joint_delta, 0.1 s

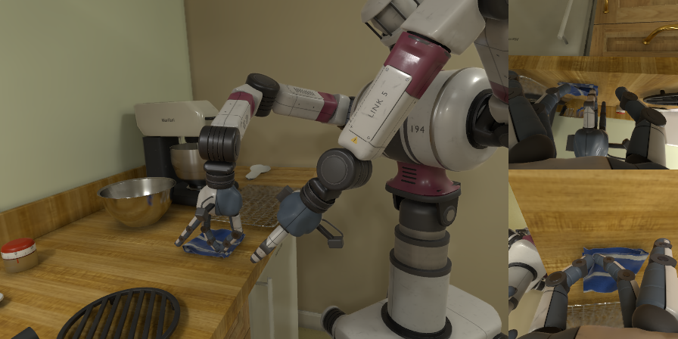R joints 111 7 59 69 -70 -76 95, 620 -63 31, 3 -14 -99, 76 -64 11, 0, tips 0 -8 146, 23 91 139, 0 7 149, -23 92 138. L joints 138 11 22 115 -68 12 -72, 549 31 51, 35 -57 -74, 82 57 -5, 69, tips 0 44 145, 23 -103 129, 0 -43 147, -23 -103 129. Torso joints 209. Camera 816 556 347, -41 -88 -22, -90 43 -5

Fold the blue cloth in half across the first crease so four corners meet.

R504504498514500503508500t500513494i500498501m500478489r500494504 L500500500500500500500501i500500500m500500500r500500500
